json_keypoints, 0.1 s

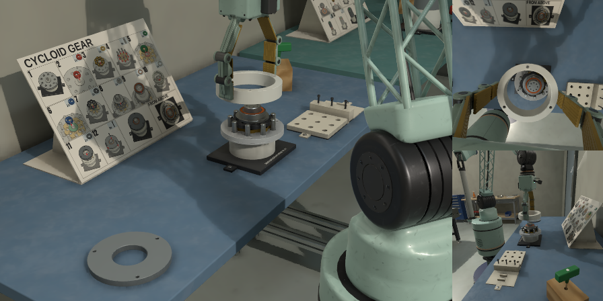R -104 -564 183, 2 1 -100, -96 -27 -2, 149. Base. Camera 691 471 653, -52 -74 -44, -81 58 -2
{"arm": {"points": [-107.2, -565.0, 303.1, -23.0, -540.9, 185.2, -186.0, -586.3, 181.1]}, "base": [0.0, 0.0, 0.000]}

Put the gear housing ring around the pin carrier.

{"arm": {"points": [-119.1, -571.3, 273.0, -41.6, -554.0, 152.8, -197.4, -588.9, 153.3]}, "base": [0.0, -0.1, 0.000]}
